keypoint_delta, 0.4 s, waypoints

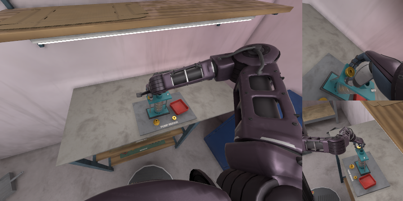R -7 431 367, 0 100 0, -23 0 97, 31, tips 13 17 104, 20 61 106, 5 61 105, -8 34 54, -18 34 49. Base. Head -7 52. Camera 1521, 0 78 62, 100 0 0

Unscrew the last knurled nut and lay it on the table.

R499500500456501504545501495t500500500i500500500m500500500r500500501l501499501 B500500500
